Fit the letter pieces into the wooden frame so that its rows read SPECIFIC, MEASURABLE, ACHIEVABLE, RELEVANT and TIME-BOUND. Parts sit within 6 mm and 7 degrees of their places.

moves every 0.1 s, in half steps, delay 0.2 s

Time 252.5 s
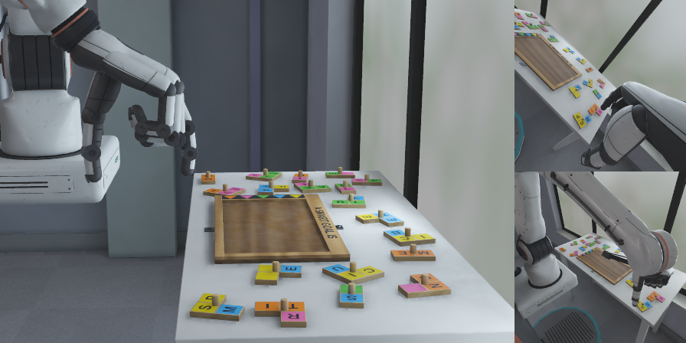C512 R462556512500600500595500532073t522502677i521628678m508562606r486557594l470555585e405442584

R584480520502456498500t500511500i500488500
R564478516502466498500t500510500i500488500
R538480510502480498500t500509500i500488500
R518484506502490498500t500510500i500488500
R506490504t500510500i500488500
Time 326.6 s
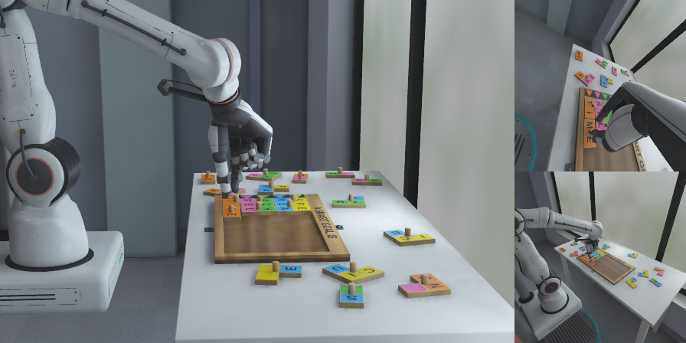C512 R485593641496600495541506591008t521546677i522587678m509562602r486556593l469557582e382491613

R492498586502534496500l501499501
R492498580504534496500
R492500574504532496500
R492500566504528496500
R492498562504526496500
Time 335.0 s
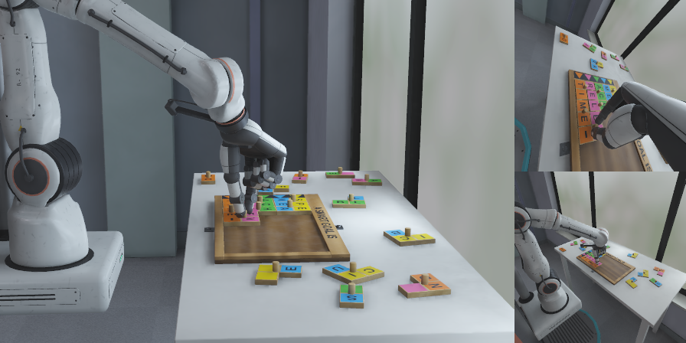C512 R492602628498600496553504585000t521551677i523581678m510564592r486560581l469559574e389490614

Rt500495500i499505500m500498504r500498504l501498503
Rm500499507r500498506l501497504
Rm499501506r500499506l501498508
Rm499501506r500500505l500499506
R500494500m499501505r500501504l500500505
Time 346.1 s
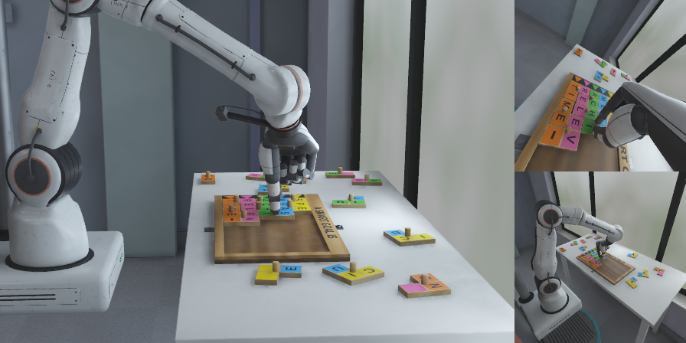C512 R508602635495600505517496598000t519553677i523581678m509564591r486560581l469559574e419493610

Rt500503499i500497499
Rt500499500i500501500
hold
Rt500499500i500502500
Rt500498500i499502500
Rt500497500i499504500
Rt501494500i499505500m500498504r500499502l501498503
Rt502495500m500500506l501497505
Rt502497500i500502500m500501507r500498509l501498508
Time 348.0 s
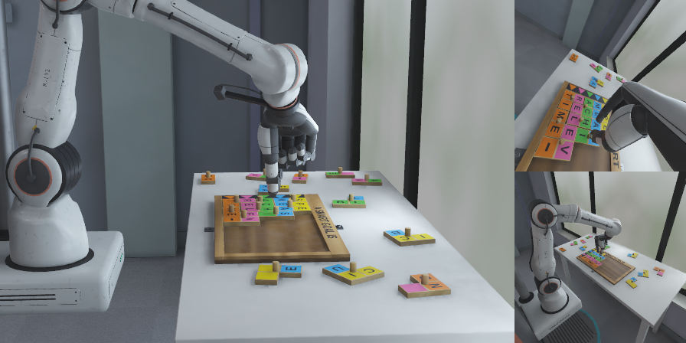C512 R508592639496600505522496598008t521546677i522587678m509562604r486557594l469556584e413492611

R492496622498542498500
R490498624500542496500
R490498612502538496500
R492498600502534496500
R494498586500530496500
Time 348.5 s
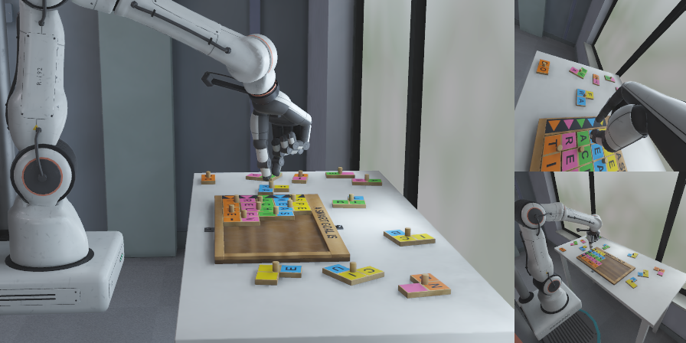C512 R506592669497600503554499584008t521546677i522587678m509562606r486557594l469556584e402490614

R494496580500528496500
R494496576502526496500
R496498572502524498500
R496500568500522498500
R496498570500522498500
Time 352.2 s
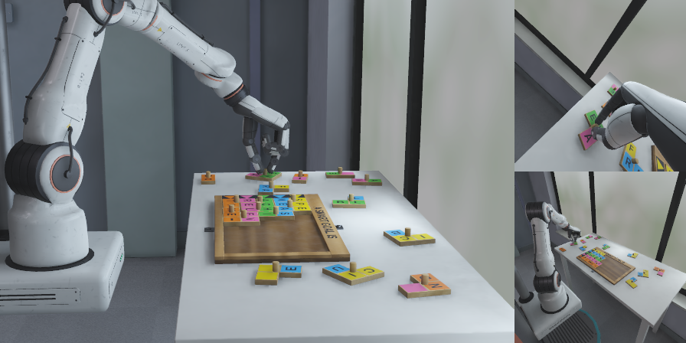C512 R504604734499600499597501524000t521552676i523580678m509561602r486557591l470557581e418498643

R500450490m500500496r500500496l500501497
R500450470500496500500m500500496r499501496l500501497
R498460446500494500500
R498476416500490500500m500501497r499501497l500500497
R498488392500488500500
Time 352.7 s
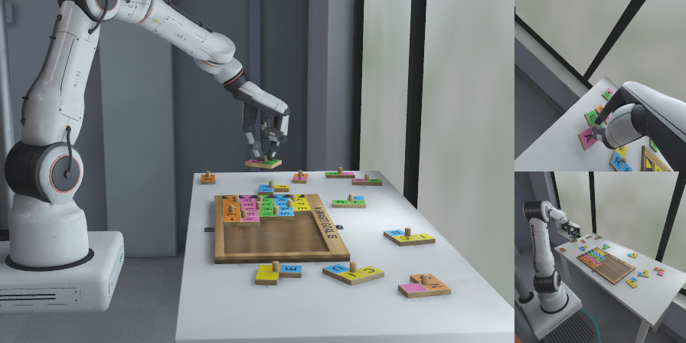C512 R504594731500600499597500525000t521552677i523579679m509562596r486557585l469558577e415496639

R498496374500486502500m500502498r500502498
R498498366500486502500
R498500366500486500500
R498500370500486500500
R498498376498486500500
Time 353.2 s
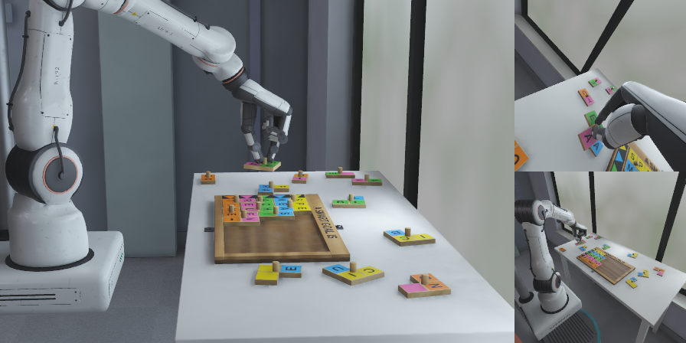C512 R503591702499600500593501536000t521552677i523579679m509564592r486559582l469558574e403490619

R498498378498488500500
R498498384498488500500
R498500390496488502500
R500500390496486502500
R500500388498486502500
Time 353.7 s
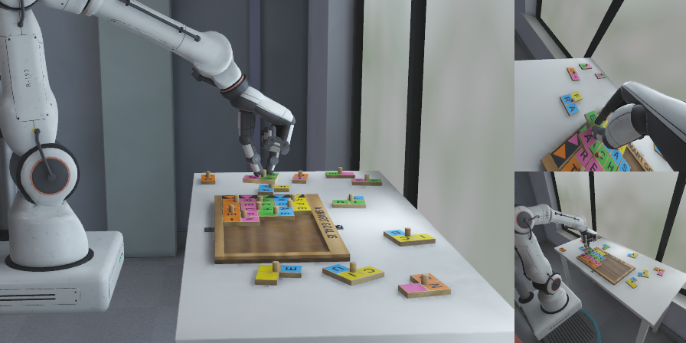C512 R503591669500600501588499548000t521552677i523579679m509564592r486559581l469558574e387491609

R498500382498486500500
R498500378498486500500
R498504378496486502500
R500510394496488504500
R500516420498490504500
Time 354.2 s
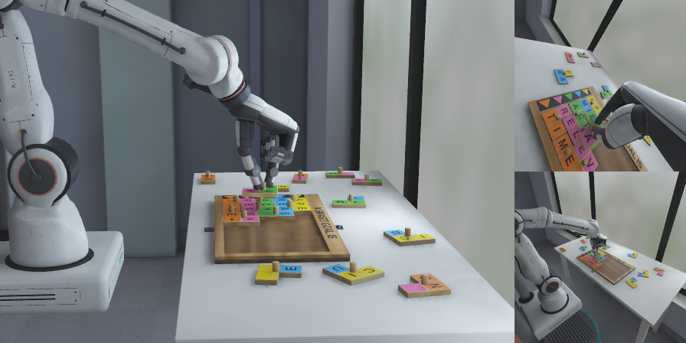C512 R502591638501600501581498558000t521552677i523579679m509564592r486559581l469558574e381491613

R500522448
R500524474496498502500
R500522492
R500516498
R500512500
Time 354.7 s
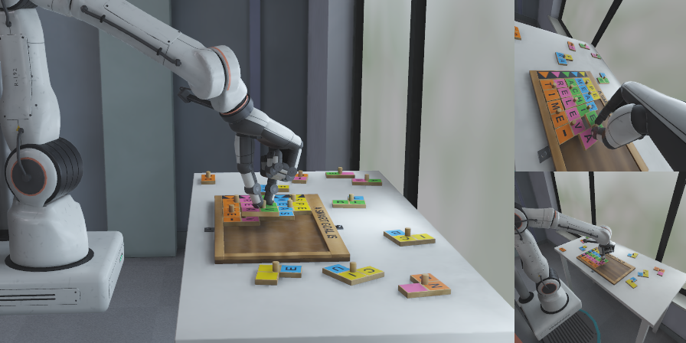C512 R502596619500600501577500564000t521552677i523579679m509564592r486559581l469558574e387490615

hold
R500502500
hold
hold
hold
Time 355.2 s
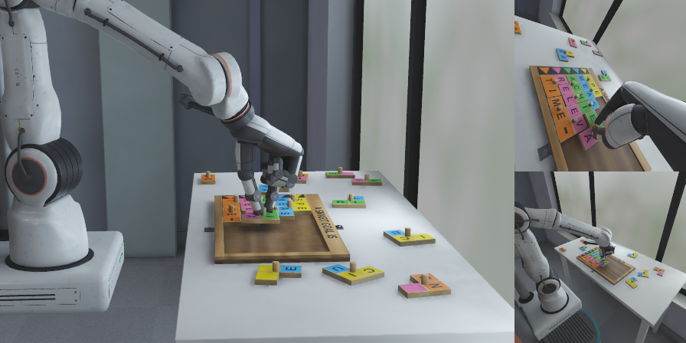C512 R502599619499600500577501564000t521552677i523579679m509564592r486559581l469558574e389490614

R498500500502498498500
R500504500504498494500
R500508500504500494500
R500508500502502496500
R500506500
R498504502
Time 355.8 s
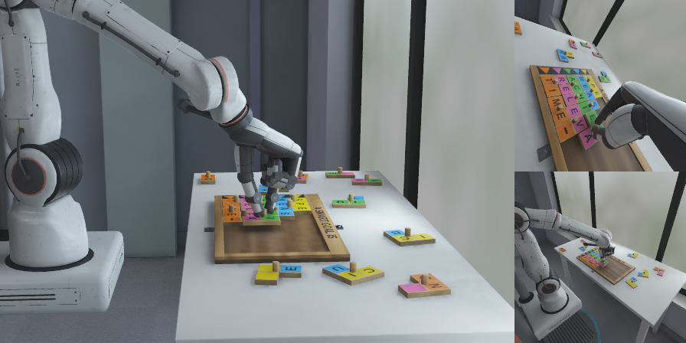C512 R502600619502600502576497564000t521552677i523579679m509564592r486559581l469558574e389490615

R496504502
R498502502
R500504500
R500504498
R500504498
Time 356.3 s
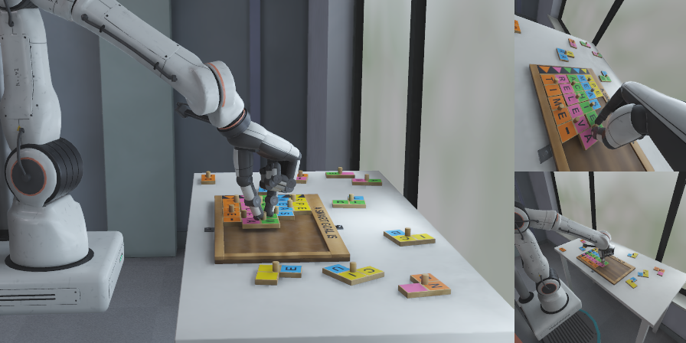C512 R502601619503600502577497564000t521552677i523579679m509564592r486559581l469558574e389490615

R500502500
R500502500
hold
hold
hold
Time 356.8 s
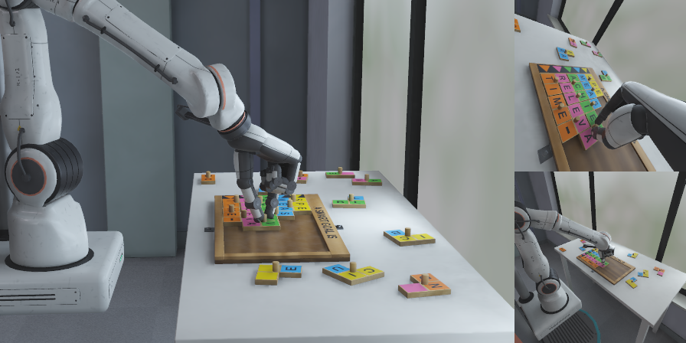C512 R502602619503600502577497564000t521552677i523579679m509564592r486559581l469558574e390490614

Rt501503499i501496499
Rt500501500i500499500
Rt500499500i500501500
Rt500498500i500502500
Rt500498500i500502500
Rt500497500i499503500
Rt500495500i499507500m500500503r500498503l501498503
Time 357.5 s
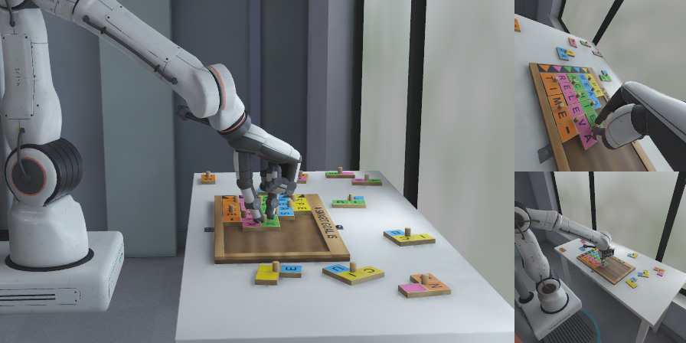C512 R502602619503600502577497564001t521550677i523581679m509564592r486559581l469558574e390490614

Rt500497500i499506499m500502505r500498506l501498505
Rm500498509r500499505l500499504
Rm499499506r500500503l500499502
R498494500m499499504r500500503l500500502
R498486500m500500503l501500502
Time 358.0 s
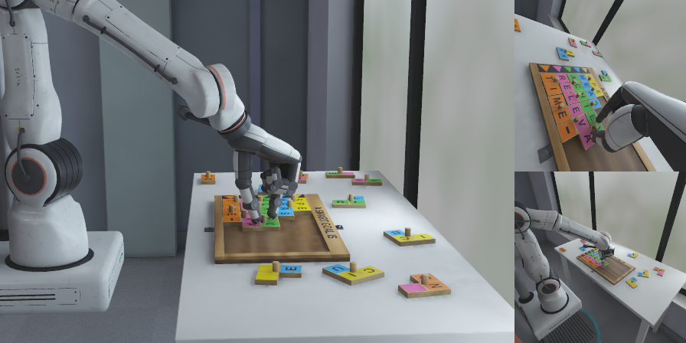C512 R502602619503600502577496564009t521545677i522587678m509564597r486558586l469556578e390490614

R500474500m500500503r500500503l501500502
R500462498i500499500r500500503l501500502
R502458490500504500500m500499502r500500503l500500502
R510464478500510500500m500499502r500500503l500500503
R524474458500522502500
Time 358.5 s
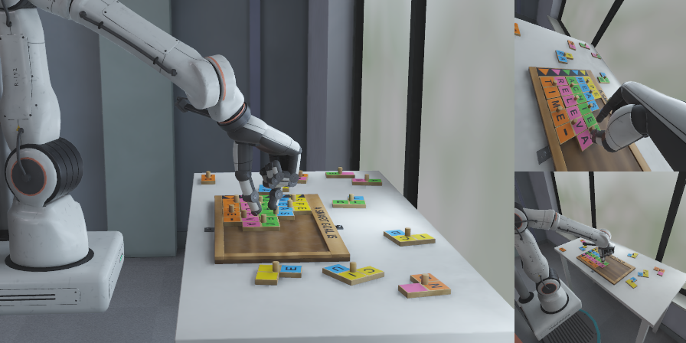C512 R502597619503600502577496564009t521545677i522588678m509563603r486557590l470556581e387491615

R536488434500536502500r500500502l501500502
R548496414500546502500
R554500402498552502500
R558500396498556502500
R558498394498558500500
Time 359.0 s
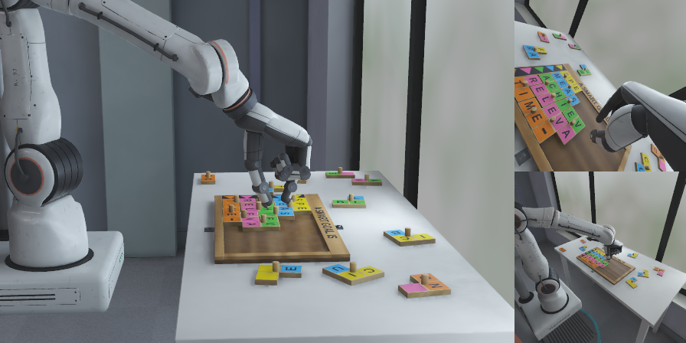C512 R510591605502600502591497542008t521545677i522587678m509562605r486557594l470556584e389490615

R558498396498556500500
R558498396496556500500
R554500400496554500500
R552502402496552500500
R550508408496548500500
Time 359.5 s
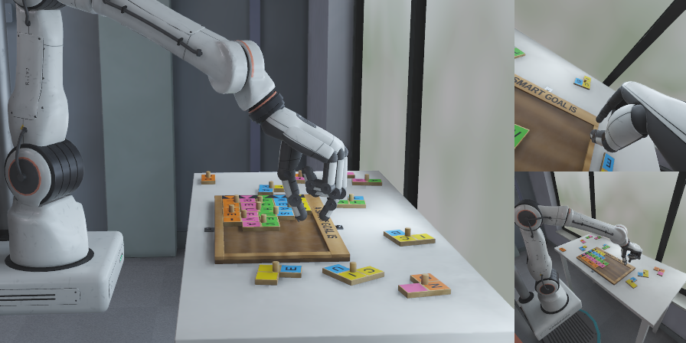C512 R525591577500600502600500490008t521545677i522587678m509562605r486557594l470556584e402490610

R544516422496542498500
R532520442496532498500
R518522468496518500500
R508518486496508500500
R502512496
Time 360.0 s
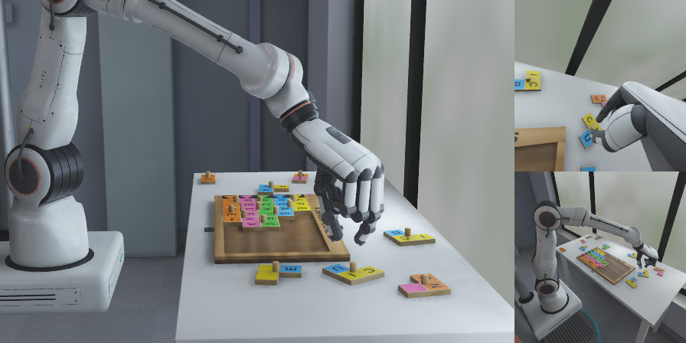C512 R538595555499600502588501452008t521546677i522587678m509562605r486557594l470556584e417493604

R498506500
hold
hold
R498508502
R498516502
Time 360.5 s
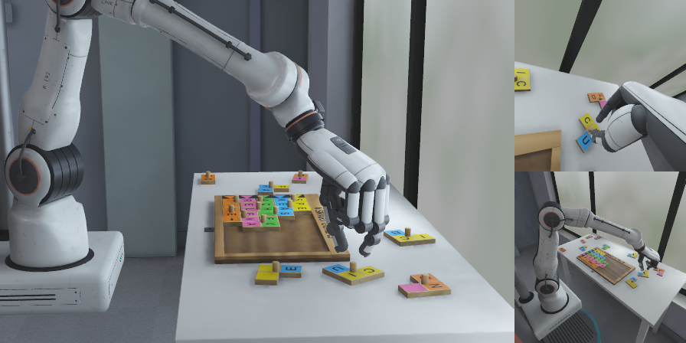C512 R539598553499600500586501449008t521546677i522587678m509562605r486557594l470556584e420494603

R500524502
R500524500498500498500
R498522500
R498514500t500503500i500498500
Rt500506500i500496500
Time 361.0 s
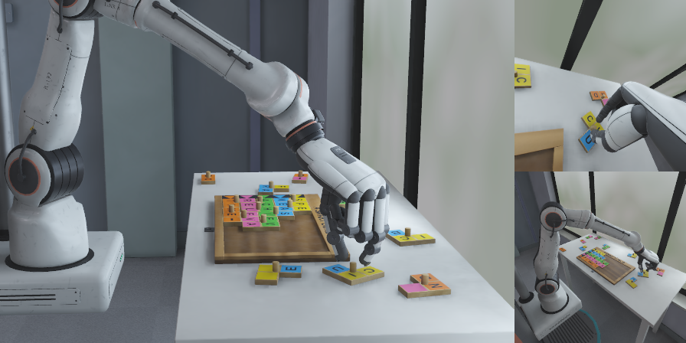C512 R539603553500600500586500449008t521546677i522587678m509562605r486557594l470556584e421494602

Ri500495500
R498498500t500505500i501495500
Rt500505500i501495500
Rt500505500i501495500
Rt500503499i500497499r500500499
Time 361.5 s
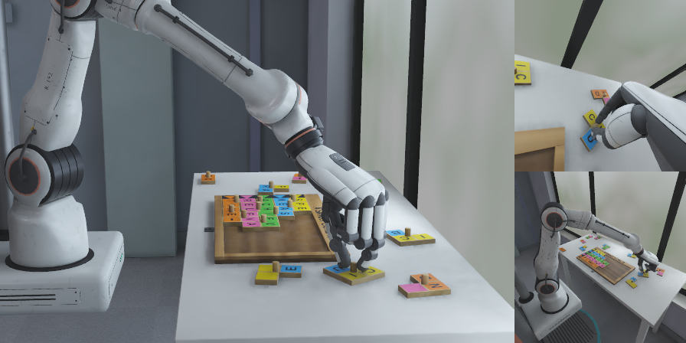C512 R539605553500600500586500449000t521551677i522582678m509562605r486557594l470556584e422494602

Rt501506497i501494497m500500496r500500496l500500497
R498498500l501500496
R498488500t500508498i501492498m500500495r500500496
R498474502m500500495r500500496l501501496
R498458504
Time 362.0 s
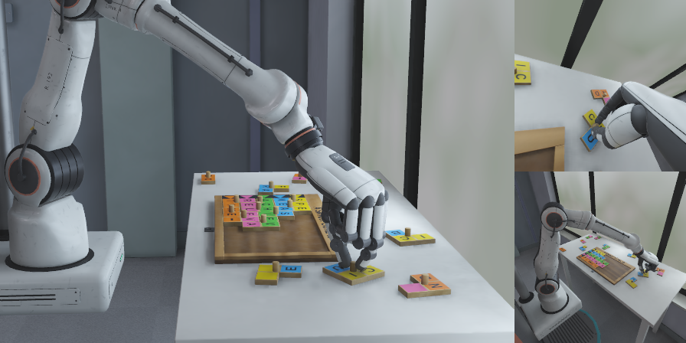C512 R539604553500600500586500449000t522553676i523581678m509562602r486557591l470556581e422494602

R498448508500498500500t501508498m500500496r500500496l500501497
R494450524500490500500m500500496r500501496l500501497
R486460546500482502500
R480476572500472502500m500500496r499501497l500501497
R476490596502464500500
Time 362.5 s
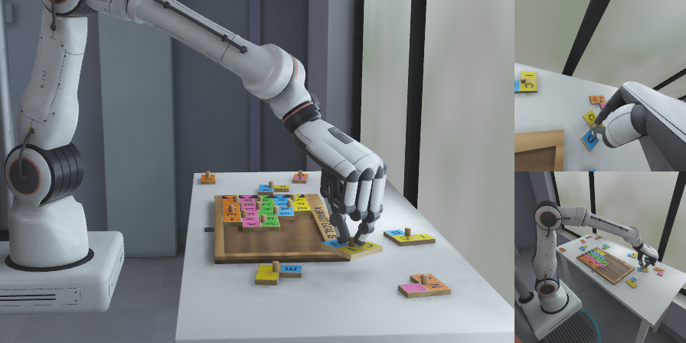C512 R538593557500600499588500453000t521553677i523580678m509562595r486558585l470557576e417493604

R474498608502458500500m500501497r499502498
R472498616502454500500
R472500616502454500500
R470500616504456502500
R470500618504456502500
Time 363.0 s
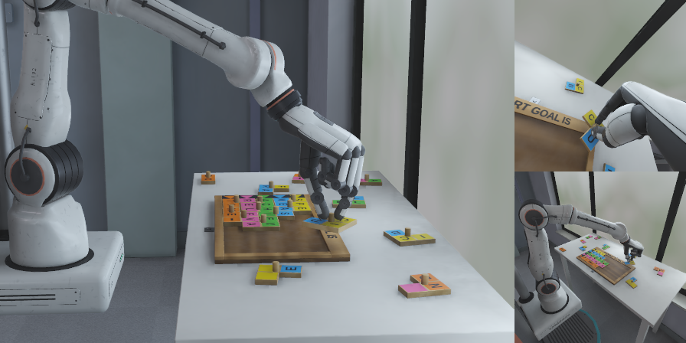C512 R531591584500600498599500488000t521553677i523580678m509563592r486560582l469558574e405490610

R472500616504456500500
R472502614504456502500
R474502610504458502500
R478508592504464502500
R482516570504472500500
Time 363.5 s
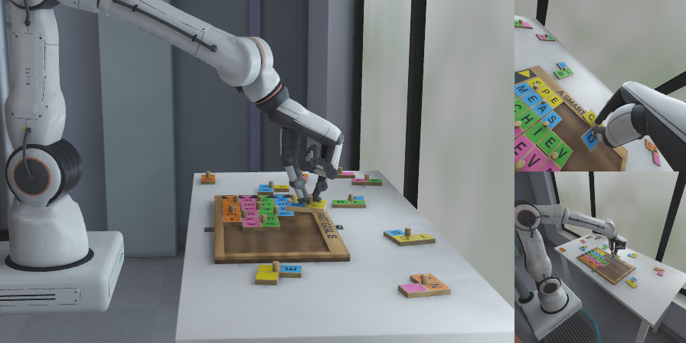C512 R524591615500600498596501529000t521553677i523580678m509564591r486560582l469558574e398490613

R488522544504482500500
R494522522504492502500
R498522508
R498518502
R498512500
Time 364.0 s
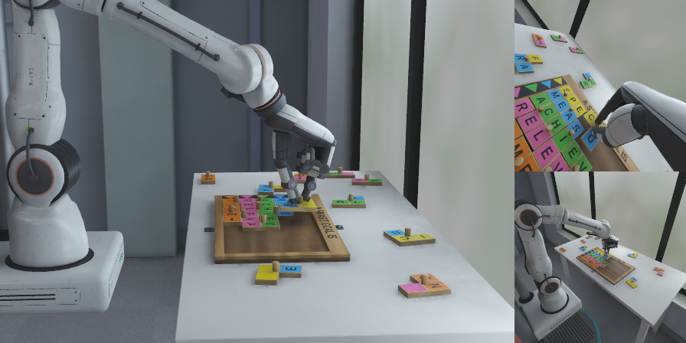C512 R521596629499600499589501546000t521553677i523580678m509564591r485560582l469558574e399490613

R500504498502498498500
hold
R498500500500500500500
R498500500
hold
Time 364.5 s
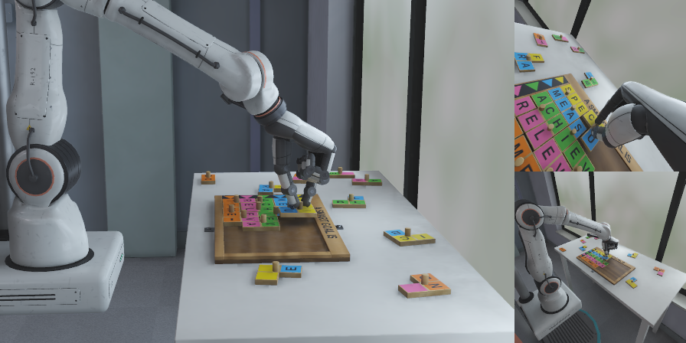C512 R521599629499600500588500547000t521553677i523580678m509564591r486560582l469558574e400490613

R500498498500500498500
R498502498502502496500
R496506498502504494500
R496508500502502494500
R498506500
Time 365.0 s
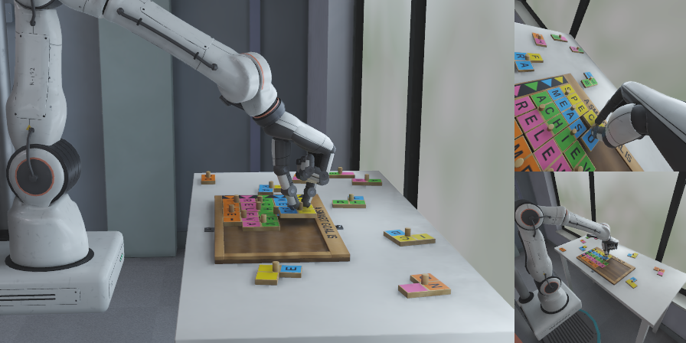C512 R521599629501600501589499545000t521553677i523580678m509564591r485560582l469558574e400490613

R498504500
R496502502
R496502502
R498504500
R500506500
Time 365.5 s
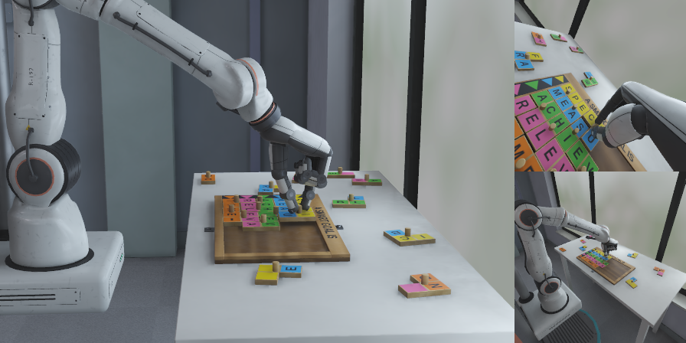C512 R520601630503600501589497545000t521553677i523580678m509564591r486560582l469558574e399490613

R500506500
R500504500
hold
hold
R498500498
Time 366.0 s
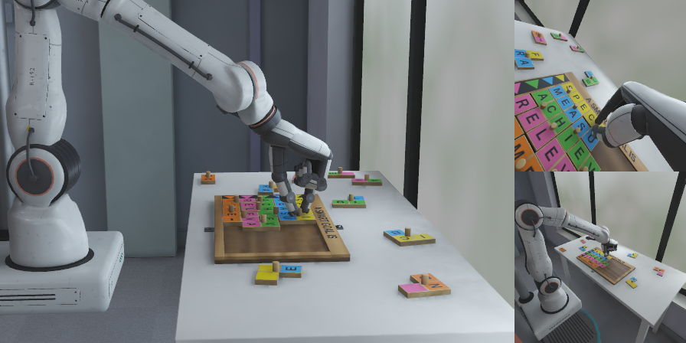C512 R520602630503600501589497545000t521553677i523580678m509564591r485560582l469558574e400490613

hold
hold
R500498500t502506498i501495498
Rt500502500i500498500
Rt500499500i500501500
Rt500499500i500501500
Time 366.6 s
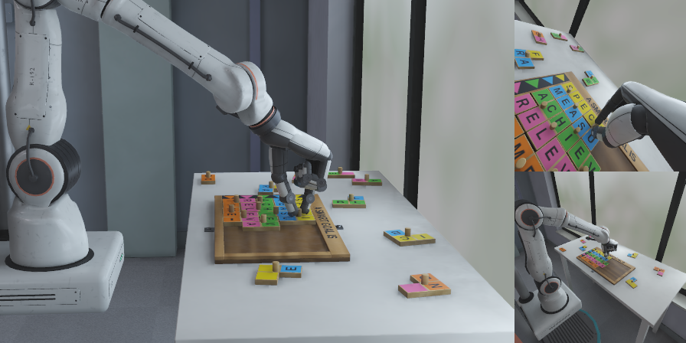C512 R520602630503600501589497545000t521553677i523580678m509564591r485560582l469558574e400490613

Rt500498500i500502500
Rt500498500i500503500
Rt500494500i499506500m500500502r500499502l500499502
Rm500497505r500500504
Ri499503500m500497507r500499505l501496505
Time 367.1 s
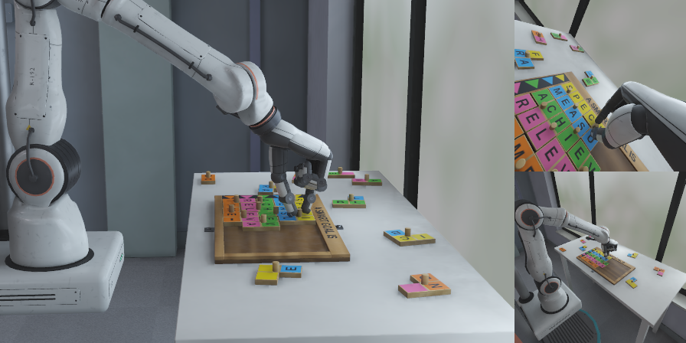C512 R520602630503600501589497545003t521550677i523583679m509563591r486560582l469558574e400490613

Rt500499500m500500504r500500505l501498507
Rm500500503r500500505
Rm500500503r500500503l500501504
Rt500501499m499500503r500500503l501500502
R498488498m499500503l501500502
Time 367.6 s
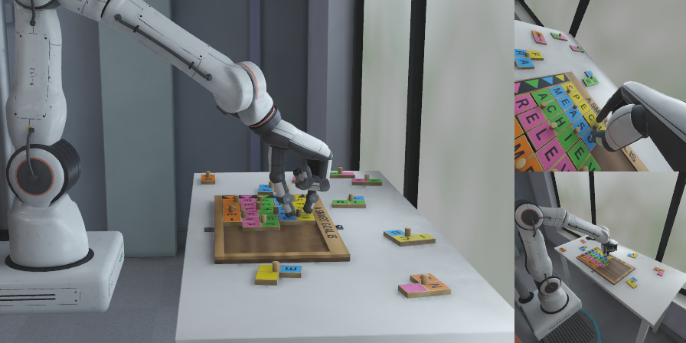C512 R520602630503600501589497545008t521545677i522587679m509561598r486559590l469555582e400490613

R498478498m500500503r500499502
R498464500m500500503
R498458504m500500503r500499501
R496458516m500501503r500499501
R492468532500502502500r500499501
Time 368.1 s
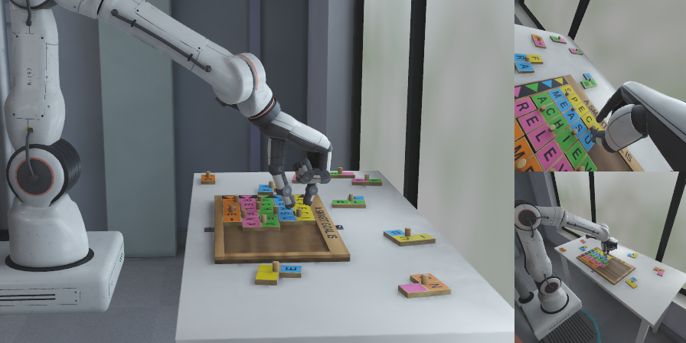C512 R520597630503600501589496545007t521546676i522587679m509561603r486558593l470555584e397490613

R490480556500504502500
R486492578498504502500
R480498598498506502500
R478498608500506500500
R478498610502506500500
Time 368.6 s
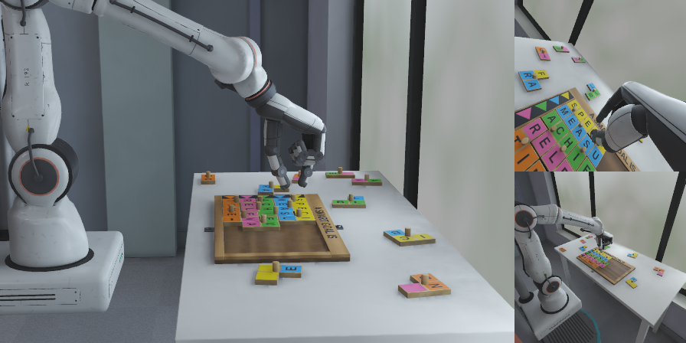C512 R517591644502600500591498542007t521546676i522587679m509562605r486557594l470555584e393490612

R478498612502506502500
R478498610502506502500
R478500612502506502500
R478502608502506502500
R480508604502506502500
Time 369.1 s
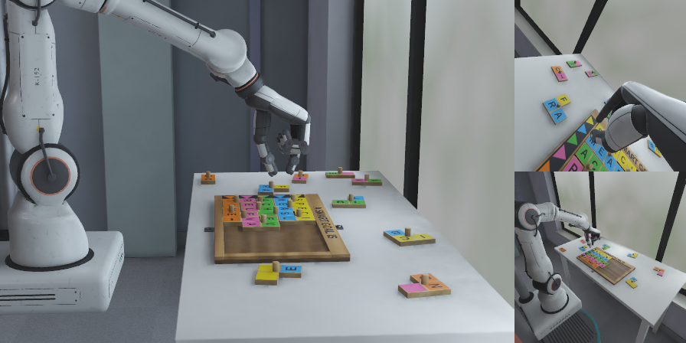C512 R512591674501600499593499537007t521546676i522587679m509562605r486557594l470555584e396490612

R484514586504506502500
R486520566
R492520538502502500500
R496520518
R498514504
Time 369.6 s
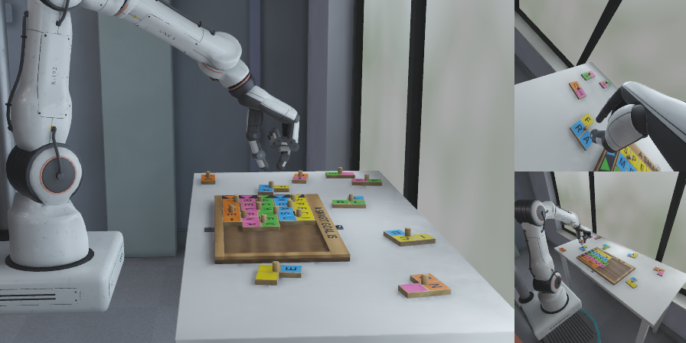C512 R507595698500600499594501533007t521546676i522587679m509562605r486557594l470555584e404491620

R498506498
hold
hold
hold
R500500498
hold
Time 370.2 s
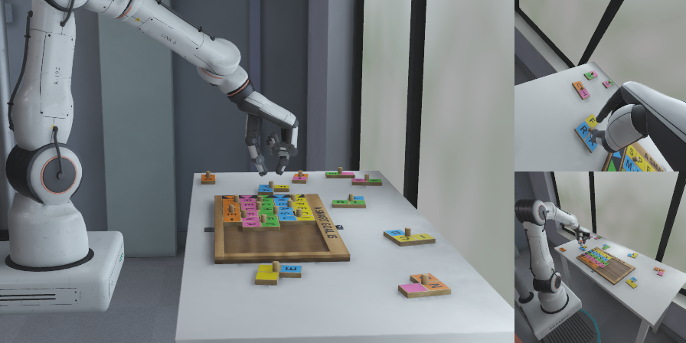C512 R507598700500600499595500533007t521546676i522587679m509562605r486557594l470555584e406491621

R500506498
R498514498
R498524498
R500526498
R500520498
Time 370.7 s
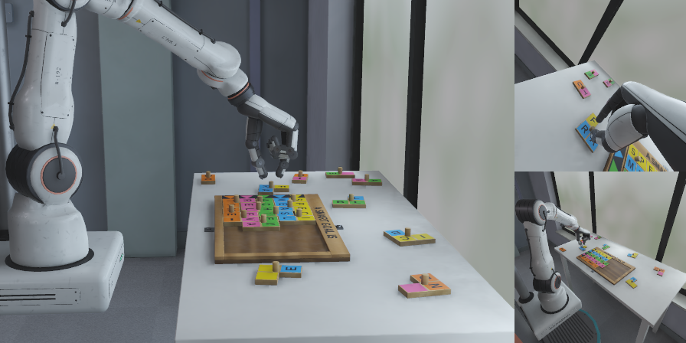C512 R507600700500600499595500533007t521546676i522587679m509562605r486557594l470555584e407491622

R500510498t500501500i501495499
R498504498t500504501i501493500
hold
Rt500504500i500495500
Rt500506500i501494500
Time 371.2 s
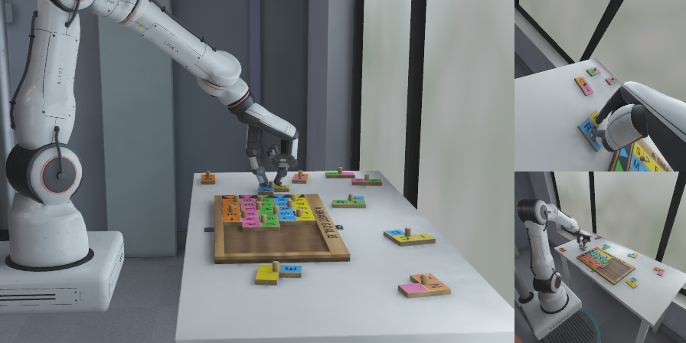C512 R507604700500600499595500533003t521548677i523582678m509562605r486557594l470555584e408491623

Rt500503500
Rt500505498i501495498m500500499r500500499
Rt501507497i501493497m500499495r500500496l500500497
R500498498l501500496
R500488498t501509498i501492498m500500495r500500496l501501496
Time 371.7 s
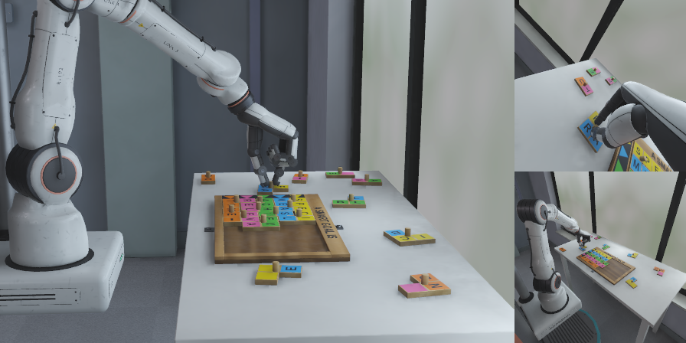C512 R507604700500600499595500533000t521550677i523579679m509562605r486557593l470555584e408491623

R498474498m500500495r500500496l501501496
R498460494
R500450490i501491497m500500496r500501496l500501497
R504452470m500500496r500501496l500501497
R506460446500498502500
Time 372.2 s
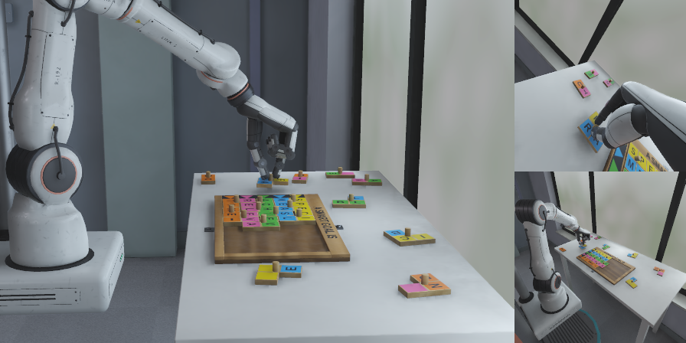C512 R507598699500600499595500533000t522551677i523579679m509561597r486557587l470556578e407491622

R510476414500496502500m500501497r500501497l500501498
R514490392500496500500
R516498378500496500500m500502498r499502498l500501499
R518498372500496500500
R518498366500496500500
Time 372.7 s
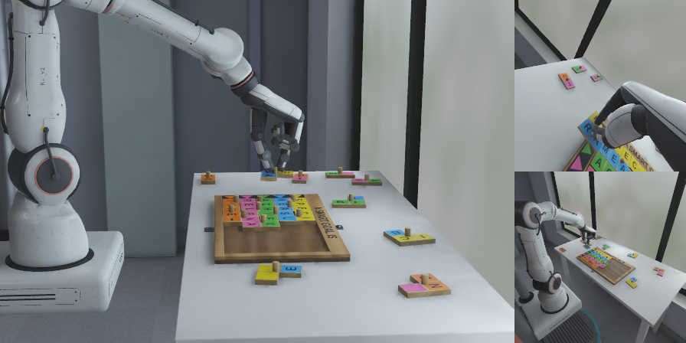C512 R510591679500600500594500535000t522551677i523579679m509563593r486558582l469558575e398490614

R518498366498496500500
R516500370496496500500
R516500370496496500500
R518502368498496500500
R518504374498496500500
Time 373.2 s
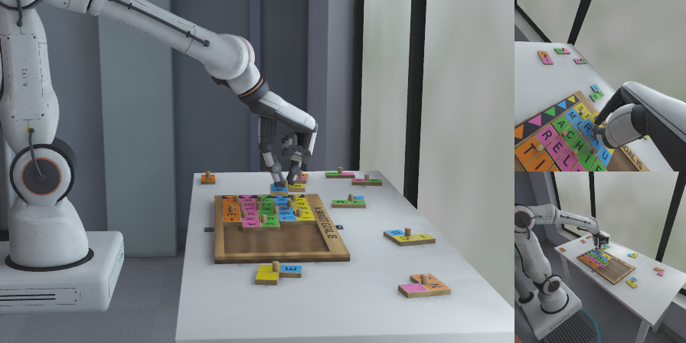C512 R514591643500600501592500538000t522551677i523579679m509564592r485560582l469559574e390490612

R514510398496496500500
R510516422496496500500
R506522450
R502524474
R500520492
